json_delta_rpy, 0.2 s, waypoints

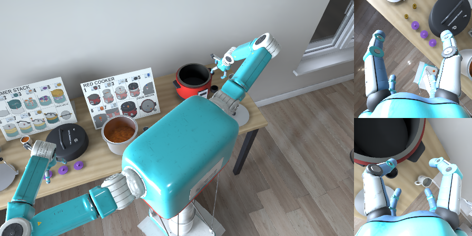R 329 -673 219, 43 -17 -89, -38 -92 -1, 86, tips 0 -50 123, 50 0 123, 0 50 123, -50 0 123. L 423 407 327, 40 13 -91, 82 -49 29, 126, tips 0 73 123, 73 0 123, 0 -73 123, -73 0 123. Base. Camera -343 372 1356, 42 -42 -80, -71 -70 -1

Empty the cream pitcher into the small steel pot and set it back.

{"right": {"position": {"x": -15.3, "y": -48.3, "z": -35.2}, "rotation": {"roll": -2.6, "pitch": 0.6, "yaw": 3.0}, "thumb": {"thumb_x": 0.0, "thumb_y": -0.1, "thumb_z": 0.0}, "index": {"index_x": -0.3, "index_y": 0.0, "index_z": -0.8}, "middle": {"middle_x": 0.0, "middle_y": 0.7, "middle_z": 0.2}, "ring": {"ring_x": 0.1, "ring_y": 0.0, "ring_z": -0.8}}, "left": {"position": {"x": 0.9, "y": -1.4, "z": -0.2}}}
